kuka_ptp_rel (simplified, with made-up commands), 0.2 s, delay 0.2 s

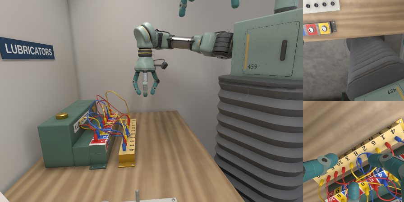R joints 109 65 -104 122 131 -107 88, 404 -326 247, 3 -1 -100, 100 3 3, 48, tips 0 -33 147, 28 16 147, -27 16 147. L joints 130 8 -85 84 -97 130 -55, 383 -22 518, 0 0 -100, 0 -100 0, 142, tips 0 82 147, 71 -41 147, -71 -41 147. Torso joints 469. Base. Camera 736 344 384, -46 -86 -23, -88 48 -3

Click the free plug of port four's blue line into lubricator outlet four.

R: PTP_REL {A1 -3.69, A2 6.15, A3 0.98, A4 5.82, A5 -8.35, A6 4.95, A7 -6.22}
R: GRIP(129.3)
R: SET_thumb({thumb_x 0.0, thumb_y -16.5, thumb_z -0.8})
R: SET_index({index_x 14.3, index_y 8.3, index_z -0.6})
R: SET_middle({middle_x -14.5, middle_y 8.2, middle_z -0.6})
L: PTP_REL {A1 -0.04, A2 0.06, A3 -0.08, A4 -0.06, A5 -0.02, A6 -0.01, A7 -0.14}
